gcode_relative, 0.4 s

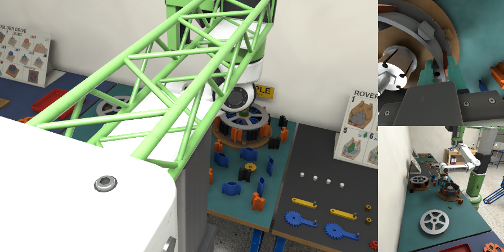R 561 274 88, 0 0 -100, 82 -57 0, 25. Base. Camera -443 -203 984, 73 31 -60, 39 -92 0

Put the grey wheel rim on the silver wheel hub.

G91 G1 X0.9 Y0.4 Z-10.5 A0.1 B0.2 C0.0 S12.0
